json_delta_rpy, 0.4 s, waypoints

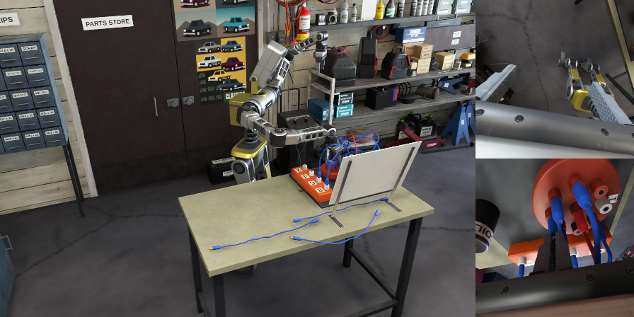R 570 -119 148, 26 30 -92, -73 69 1, 5. L 320 359 522, 1 0 -100, 0 -100 0, 110. Base. Camera 899 -2092 1151, -39 80 -45, 91 42 -4

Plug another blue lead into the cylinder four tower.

{"right": {"position": {"x": 3.2, "y": 0.9, "z": -7.7}, "rotation": {"roll": -1.3, "pitch": 1.2, "yaw": -0.1}, "grip": 0.02}, "left": {"position": {"x": 5.2, "y": -0.1, "z": -1.4}, "rotation": {"roll": 0.0, "pitch": 0.3, "yaw": 0.0}}, "base": {"forward": -0.1, "left": -0.2, "turn_left": 0.0}}
